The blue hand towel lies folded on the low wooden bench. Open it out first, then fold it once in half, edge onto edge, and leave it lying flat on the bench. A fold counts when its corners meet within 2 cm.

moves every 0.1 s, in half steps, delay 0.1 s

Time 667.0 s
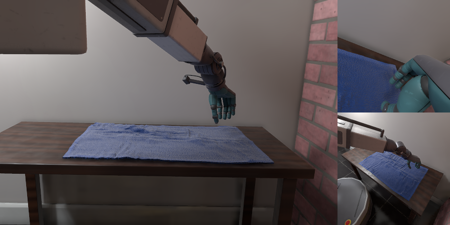C513 R548562487511599499554495584036t515522622i521573623m504573623r487573620l472575608e517502444

R551502477498558499500
R552502476498558499500
R552502476498558499500
R552502476498558499500
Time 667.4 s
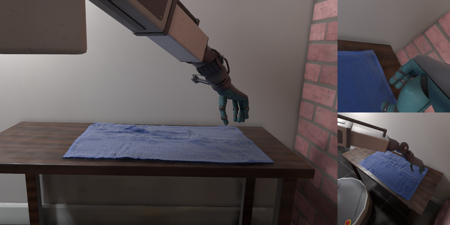C513 R558562482509599495583495555036t515522622i521573623m504573623r487573620l472575608e519503448

R552510476498556499500
R552522476498550499500
R548534477498538499500
R541536482497528500500
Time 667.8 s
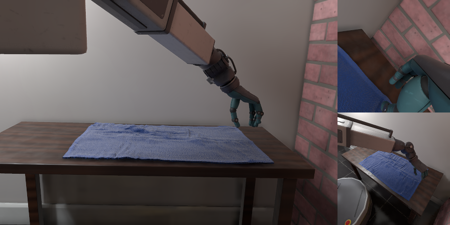C513 R568564477507599492598495519036t515522622i521573623m504573623r487573620l472575608e525505454

R526524488
R510510495498506499500
hold
hold
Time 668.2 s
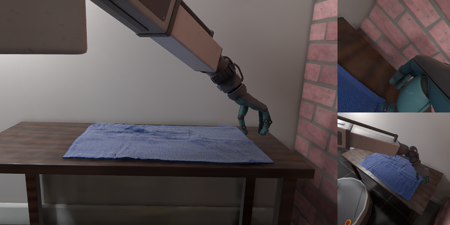C513 R574569474506599490600495506036t515522622i521573623m504573623r487573620l472575608e530510456

R500520500500500503500
R500538500499500504500
R500540500499500504500
R500528500499500504500
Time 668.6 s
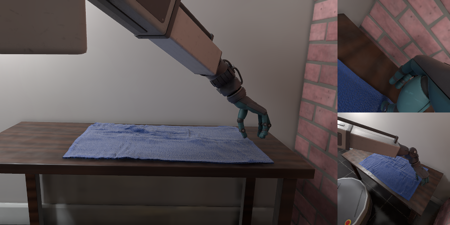C513 R573573474505599490600496506036t515522622i521573623m504573623r487573620l472575608e530513456

R500516500
hold
hold
R501506498
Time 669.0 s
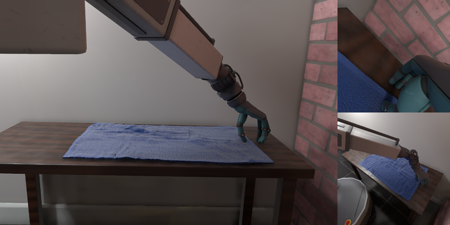C513 R573576474502599490600498506035t514522622i521573623m504573623r487573620l472575608e531515457

R501504498
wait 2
Rt502514500i501493500m500493501r499492501
Rt504524498i501491500m500491500
Rt504525496i501490499m500490499r500491500
Ri500487497m500488497r501491499
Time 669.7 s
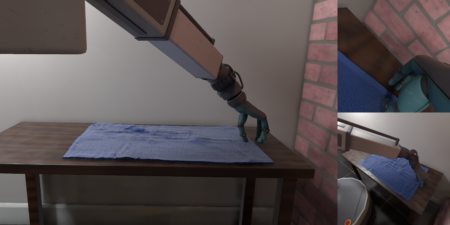C513 R573576474502599489600498506019t516532622i522567623m504567624r487567621l472575608e531515457

Ri499486496m501488496
Rm501489496
Ri499489497m501491497
Ri499489497
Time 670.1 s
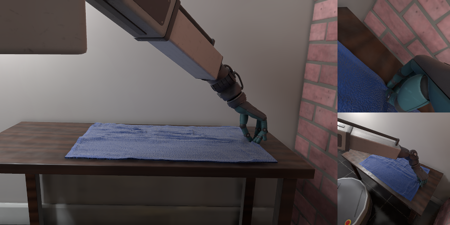C513 R573577474503599489600498506000t518544620i522560622m504555621r487559620l472575608e531515457

hold
hold
R493486499
R484470497
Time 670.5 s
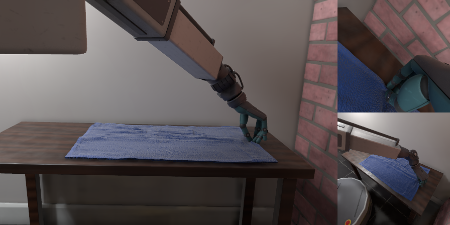C513 R573576474503599489600498506000t518542620i522558622m505553621r487558620l472575608e531515457

R477462496
R476462498
R484474500
hold
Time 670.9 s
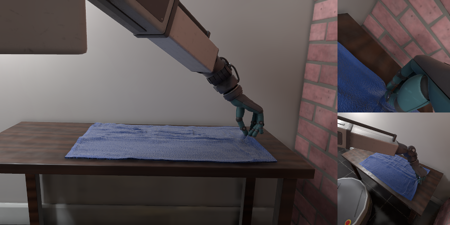C513 R569570474503599489600498506000t518541621i522557621m505549619r487558620l472575608e527509456

R500500500
hold
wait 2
R474496499504500498500
R446492499504500495500
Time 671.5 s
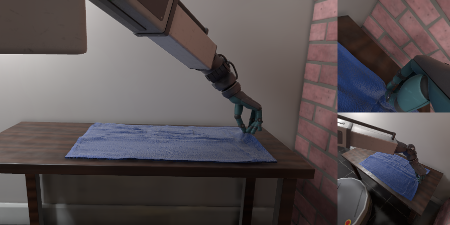C513 R568568474503599489600498506000t518541621i522557621m505548618r487558620l472575608e526508456

R422490497505500494500
R413492498505500494500
R408496498504500495500
R408498498503500497500
